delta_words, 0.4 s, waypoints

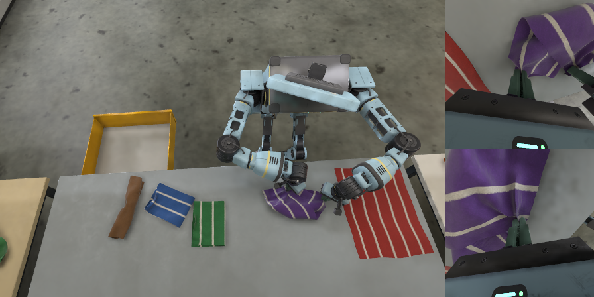R 264 1174 367, 0 100 0, -59 0 81, 2. L 412 1135 302, -12 99 8, -87 -15 46, 3. Base. Camera 2000, -4 89 45, 100 5 0

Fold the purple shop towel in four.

R left 5 up 39 near 2 ccw 7 close 2 L right 0 tipaway 0 open 2 B500500500
